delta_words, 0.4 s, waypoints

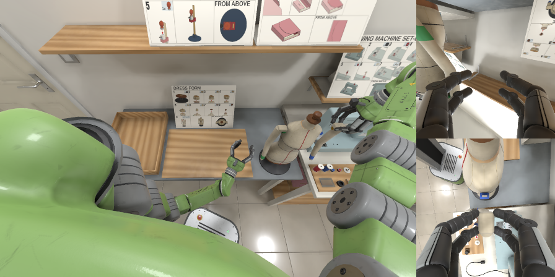R 563 515 378, -21 98 2, 5 -1 100, 23, tips 19 -18 146, 18 21 146, -18 21 146, -18 -19 146. L 198 705 384, 51 -19 84, -85 0 52, 50, tips 19 33 147, 18 -33 147, -18 -33 147, -18 33 146. Base. Camera 1664, 0 85 52, 100 0 0

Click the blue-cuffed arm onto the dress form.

R left 2 up 1 away 1 close 15t500527487i500463481m500464481r500534482 L right 0 tipaway 0 open 1t500500500i500499500m500499500r500500500 B500500500
